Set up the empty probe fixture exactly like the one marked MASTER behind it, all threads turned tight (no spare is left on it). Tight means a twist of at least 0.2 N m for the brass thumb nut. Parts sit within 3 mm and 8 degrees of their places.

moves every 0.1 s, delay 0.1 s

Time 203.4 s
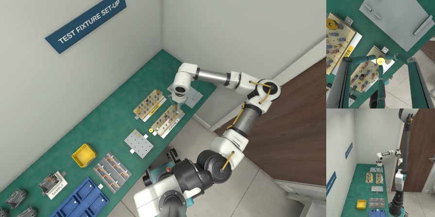C569 R520722341500600500597500474033t500477699i519511699m480512699e607646326

R500499498500431500500e503502498
R500499499500431501500
R499498499500430501500
R499498499500430500500e504501498
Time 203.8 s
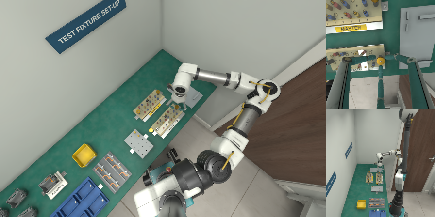C569 R520723341500600500590500543033t500477699i519511699m480512699e608646326

R499499499500430500500
R499499499500430500500
R499499498500430500500e503500498
R500499499500430500500
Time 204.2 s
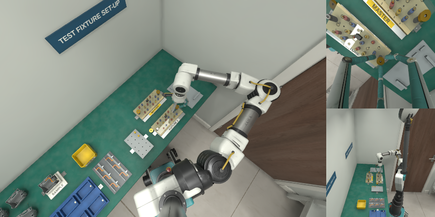C569 R520722341500600500531500595033t500477699i519511699m480512699e607647326

R500498499500430500500
R499499499500430500500
R500500499500430500500
R500500498500434500500e503502498
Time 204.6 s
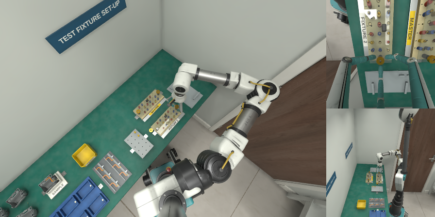C569 R520723341500600500452500588033t500477699i519511699m480512699e607647326

R500500498500453500500
R499499499500475500500
R499499499500491500500
hold
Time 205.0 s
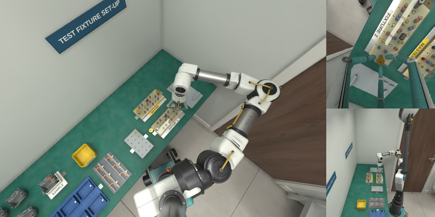C569 R520723341500600500421500561033t500477699i519511699m480512699e607647326

hold
hold
Rt500504500i497498500m504497500
hold
Rt500504500m504497500
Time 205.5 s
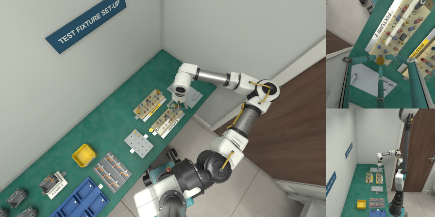C569 R520723341500600500421500561027t500480699i517510699m483510699e607647326

Rt500504500i497498500m504498500
Rt500504500
Rt500499500i501500500m501500499
Rt500510496i487493495m514491494
Rt500521492i474485489m527484488
R499499499500512500500t500521492i474485488m528484487
R499498499501532500500
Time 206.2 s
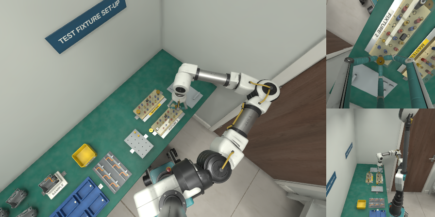C569 R520723341500600500421500561019t500484698i514507698m487508699e607647326

R499498499501551500500i475488489m527484488
R499498499501562500500m525483488e503500498
R499498499500566500500i473490489m525482488
R500498499500567500500e504496497
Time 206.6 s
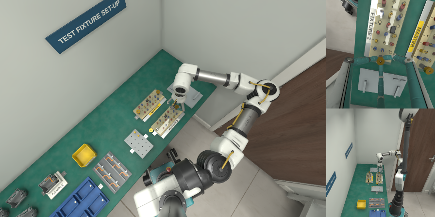C569 R520723341500600500466500594018t500484698i515506698m487509699e607647326

R500498499500567500500
R500498499500566500500
R500498499500566500500
R500498499500566500500
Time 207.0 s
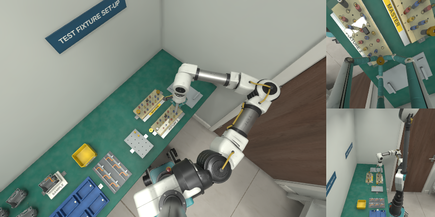C569 R520723341500600500549500587018t500484698i514507698m487508699e607647326

R500498498501567500500e502499498
R499498498501567500500
R499498498500567500500i474490489m525482488
R499498499500567500500e501499499
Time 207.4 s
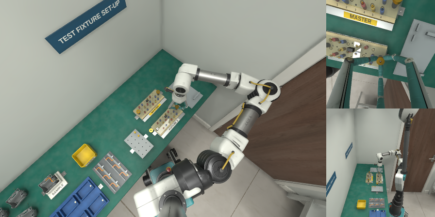C569 R521723341500600500593500537018t500484698i514507698m487508699e608646325

R500498499500563500500
R499498498500558500500
R499498498500544500500i473490489m526481487
R499498498500526500500
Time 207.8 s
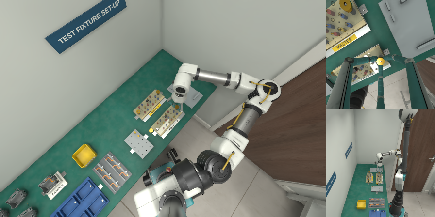C569 R521723341500600500594500467018t500484698i514507698m487508699e608646325

R499498499501511500500
Rt500522492i469489487m529479485
Ri468488486m530478484
hold
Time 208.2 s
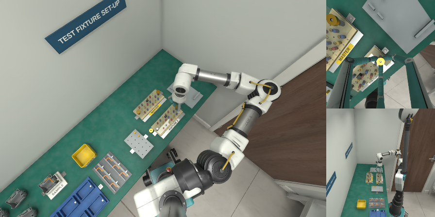C569 R521723341500600500588500453018t500485698i514507698m487508699e607646325

Ri468489486m529478485
hold
hold
R499497499
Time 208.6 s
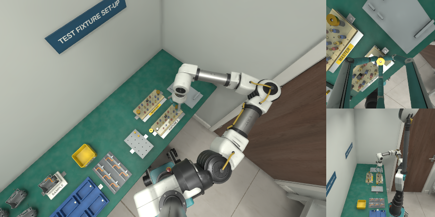C569 R521723341500600500588500453018t500485698i514508698m486508699e607646325

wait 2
Rt500527489i462484481m537474479
Rt500529488i460483480m539473477
R499497499500508500500i459483479m539472476
R499497499500521500500
R500497500500533500500e504497497
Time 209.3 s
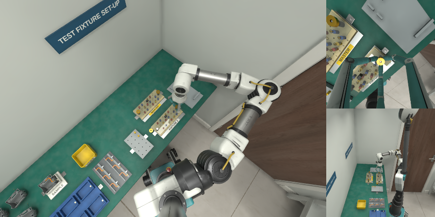C569 R520723341500600500584500446018t500485698i513508698m486508699e607646325

R500497500500539500500
R501497500500541500500
R501497500501542500500
R501497500501535500500
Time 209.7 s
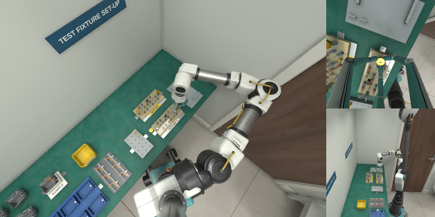C569 R521723341500600500551500414017t500485697i513507698m486508699e608646325

R501497500501522500500
Ri460485479
hold
R500497500500501500500
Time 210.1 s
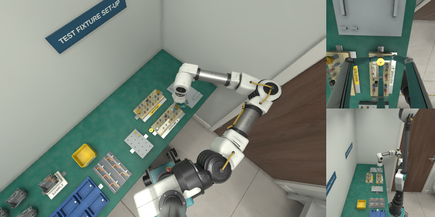C569 R521723342500600500534500406017t500486697i513507698m486509699e608646325

hold
Ri459486479m539470476
R500497500501503500500
R500497499501513500500
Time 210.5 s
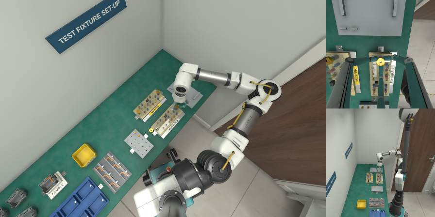C569 R521723342500600500533500406017t500486697i513507698m486510699e608646325

R500497499501526500500
R501497499500535500500t500527489i459487479e501497498
R501497499500538500500
R500497499500528500500
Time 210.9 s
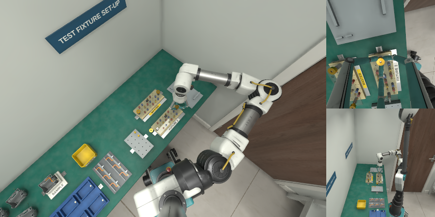C569 R521723341500600500501500400017t500486697i513506698m487511699e609645325

Ri458490480m537467476
Ri457492480m535465476
Ri457493480m535463475
hold
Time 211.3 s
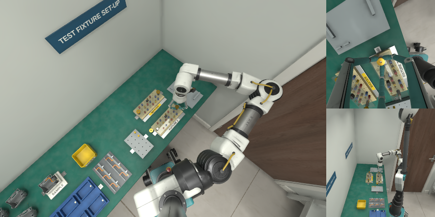C569 R521723341499600500488500401017t500486697i514505698m488512699e609645325

Ri457494480m534463475
R500497498500506499500
R500497498500514499500i456495480m534462475
R500498498500522500500
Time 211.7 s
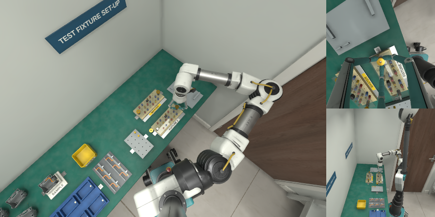C569 R521723341500600500480500402018t500485697i501516695m487510699e608645325

R501498499501526500500t500528489i464486482m535462474
R502498497500527500500t500530488i488474490m540471475
R501498493500527500500t500525491i504484501m530501490
R500498492499522499500t500520493i508488503m526505493
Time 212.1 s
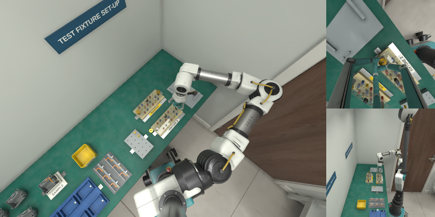C569 R521723342499600501454501411018t500491696i480501686m494484691e608645324

R500499492499514499500t500496503i527507513m494518508
Rt500496503i528506511
R500499492t500496504i524508510
Rt500499502i526508510
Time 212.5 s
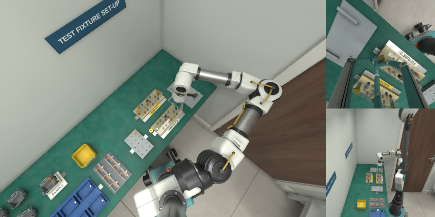C569 R521722342500600501443501418013t500485701i491501691m485497699e608645325

Rt500501500i529509510m504508500
Rt500502499i531509511m504505500
R500499499500500500500t500503499i532509511m504506500
Rt500504498i533510511m506506499
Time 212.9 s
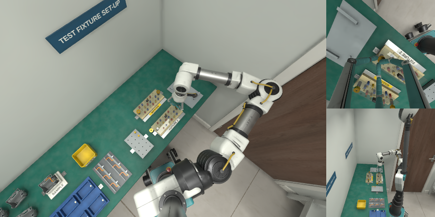C569 R521721342499600501443501418009t500485701i499503694m485503700e608645325

R501501498i534510511m506506499
Ri530510508m503502499
Ri530510508m500499500
R503503496t500495500i534513507m495500500
R503498496t500490500i541517506m490503500
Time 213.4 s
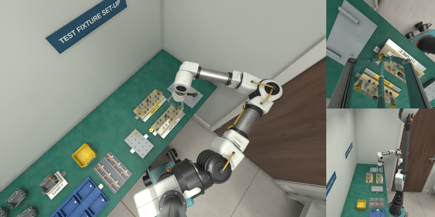C569 R521720343499600502443501418009t500488699i507504698m490507699e609645325

R503492496t500489500i544519505m490504500
R502488496i531515503
R499484498t500498500i485496497
R498488498i474490497
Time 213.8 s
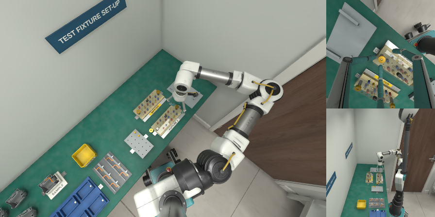C569 R521717342499600501443501418051t500476699i544521703m480511699e608644325

Ri477491497
Ri489496498
hold
hold
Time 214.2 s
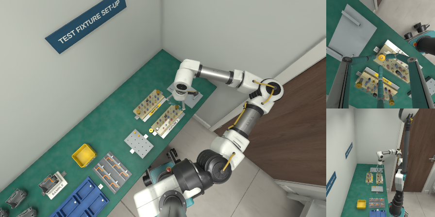C569 R521715342500600501443501418034t500477699i521512699m480511699e608643325

hold
hold
R500500499
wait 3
R499503497500483500500m501500500
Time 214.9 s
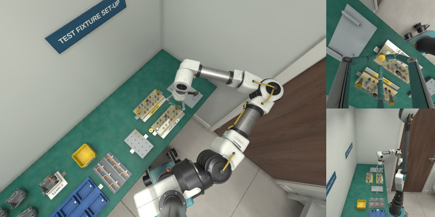C569 R521716342500600501443501418034t500477699i521512699m480511699e608643325

R498506496500467499500t500503499i496498499m504498499
R498509496500453499500t500507498i491494497m509495497e501503500
R498508497500449499500t500500501i500500501m499500500
R499508498500448500500i503502501
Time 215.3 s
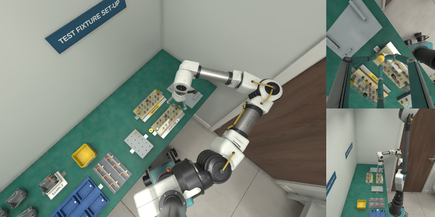C569 R520718341500600501477501403022t500482698i515508698m485508697e607644325

R500508498500449500500t500496501m495503502
R500510499500449500500i502501500
R500509499500452500500
R499506499500466500500e501502499
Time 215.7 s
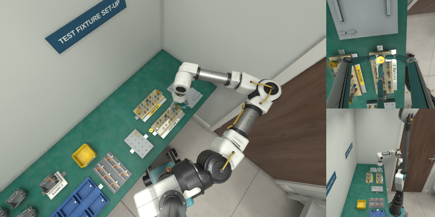C569 R520721341500600500536500407032t500477699i519511699m480511699e608646326

hold
R499500499500494500500
hold
hold
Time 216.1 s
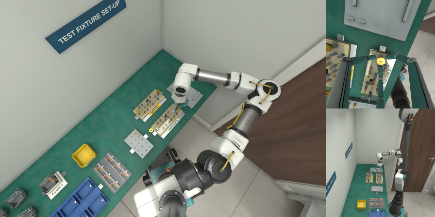C569 R520723341500600500556500417033t500477699i520511699m480511699e608646326

hold
Rt500505500i496497500m505498500
Rt500510500i491495500m509495500
Rt500507498i490495497m510494497
Rt500517493i477487490m523487490
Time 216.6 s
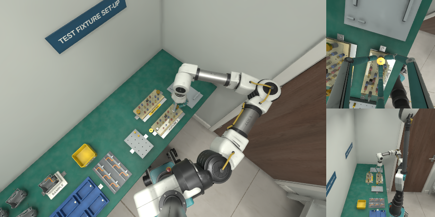C569 R520723341500600500556500417022t500483700i516509700m485509700e608646326

Rt500528488i464479481m536479481
Rt500530487i461477479m538477479
R500498499500505500500
R500498499500513500500
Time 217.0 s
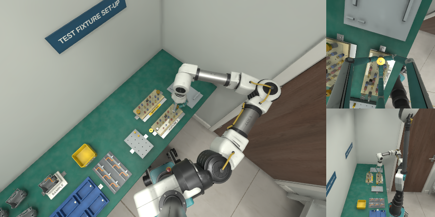C569 R520723341500600500555500417018t500485698i513509698m488509698e608646325

R500498499500521500500
R501498499500525500500m536475479
R501498499500527500500
R502498500500527499500i460480479m533472480
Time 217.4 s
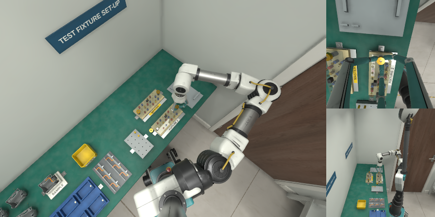C569 R521723341499600500532500405018t500485698i516505698m491511698e608646325

R503498500500528499500i458482479m531471480
R503498500500528499500i457484478m528469480
R504498499501528500500i456485478m527467480e504499496
R504498498501528500500i456486478m526465480e504498496
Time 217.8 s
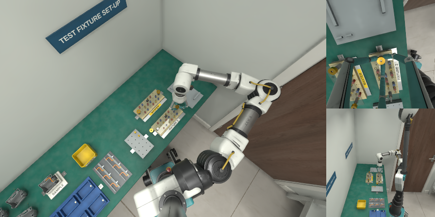C569 R521723341500600500502500400019t500485698i517504698m493513698e609646325

R505498498500523499500
R500497499500515500500t500530487i462491482m525461479
Ri468495485m524458479
Rt501530487i469496486m523456478
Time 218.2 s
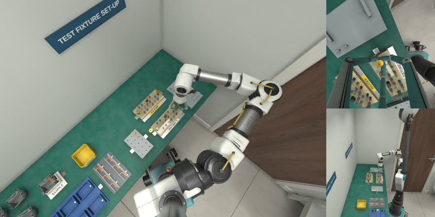C569 R522723341500600499481499402013t500485697i508500696m494515698e608646325

hold
Rt501531486i469498486m522454477
Rt500526489i471487483m531472480
Rt500515494i481493490m514486491
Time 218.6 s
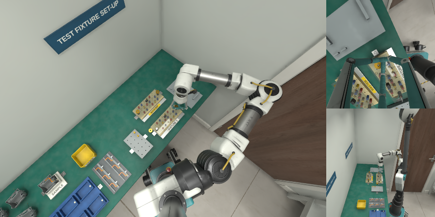C569 R522724340501600499480499402001t500493694i503496693m505507692e607646324

R489495501t500504499i493498498m504495498
R489496499t500499500i500504501m495501501
Rt500499500i500504501m493501502
Rt500500499i499505500m491501502
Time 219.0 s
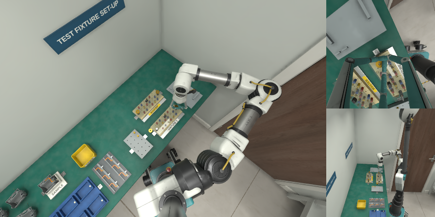C569 R521723341501600500480500402012t500486696i508494694m511509690e606646325

R492497498500495501500t500501499i498505500
R494496498500490501500t500497500i503508501m482505506
R495496498500477501500t500491502i510513503m471510509
R496497498500464501500t500488502i510520504m463511510
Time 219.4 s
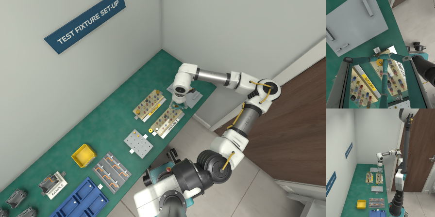C569 R520722341500600499490500400020t500481697i516501696m506514691e606646325

R497500499500450500500t500490502i510516503m458502509
R499500499500440500500t500498501i503506501m483496503e505503497
R501499498500435500500t500503501i499499501m499495501
R501499498500433500500m504498501
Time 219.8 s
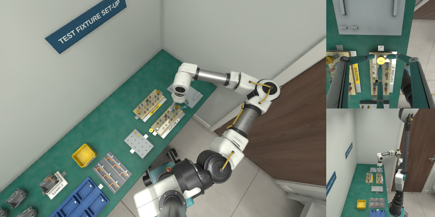C569 R520722341500600500551500414042t500474699i523514699m473513700e607646326

R500500498500433500500e503502498
R500499499500433500500m504499500
R499499499500433501500m502500500
R500500499500436501500e503500497
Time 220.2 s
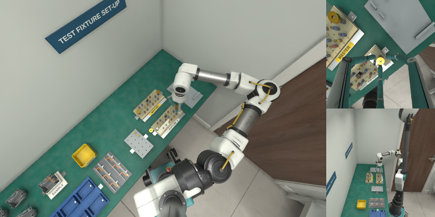C569 R521723341500600500597499475036t500476699i521513700m478512700e608647326

R500500499500454500500
R500500499500475500500
hold
R499499499
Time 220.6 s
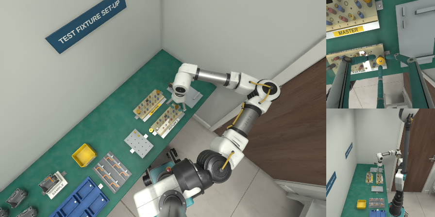C569 R521723341500600500599500515036t500476699i521513700m478512700e608646326

hold
hold
Rt500506500i495496500m506497500
Rt500511500i490493500m511494500
Rt500505499i493496498m507496498
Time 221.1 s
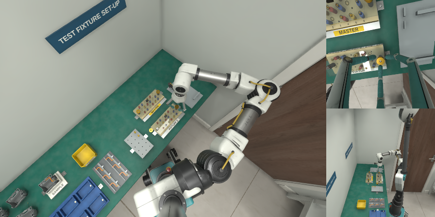C569 R521723341500600499599500515024t500481700i516509700m484509700e607646326

Rt500514495i481489492m519490492
Rt500524490i469482485m530483485
Rt500531487i462478480m537479480
R500498499501505500500t500531486i461478478m538479479
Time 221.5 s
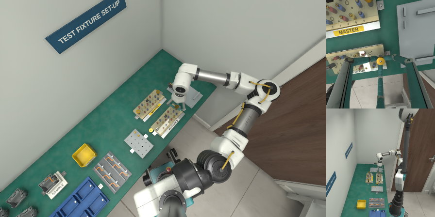C569 R521723341500600499599500515018t500484698i514508699m487507698e607647326

R499498500501513500500i460478478
R500497500501521500500t500530487
R500497501500526500500i458478477m537478479
R500497501500527500500
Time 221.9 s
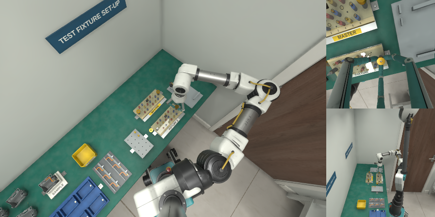C569 R521723341500600500600500496018t500485697i515505699m488509698e608647326

R500497500500527500500i459481478m537475479
R500497500501527500500i458484479m536473479
R500497500501527500500t500529488i457486479m534471479
R501497500501528500500i457488478m533469478
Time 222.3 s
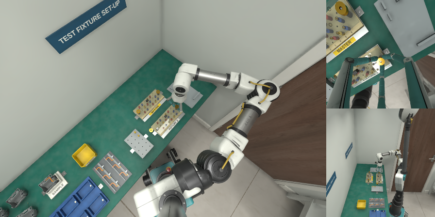C569 R521723342500600500594500466017t500486697i515501698m490513698e608647326

R501497500501528500500i457490479m532466478
R501497500500523500500i456492479m531464478
R501497500500514500500i456495479m530462478
Ri456497480m528460478
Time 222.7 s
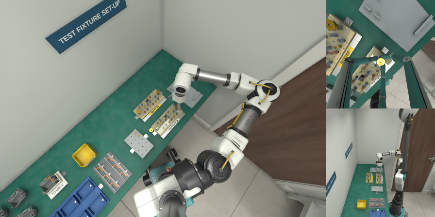C569 R521723342500600500582500442015t500486697i511498697m490515699e608647325

R499497497500502500500i461501482m529458477
Ri463504484m530457476
Ri463506485m530456476
Rt500521492i473500489m528468482
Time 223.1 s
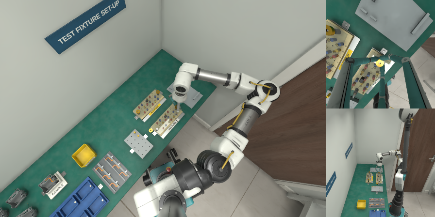C569 R521723342500600500580500440014t500487697i509497696m488514699e607647325

R497497495t500507498i491501497m509489496
R497497494t500499500i501500500m499500500
R497497494t500499500i500501500m499500500
R497498494500499500500t500499500i499501499m498500500
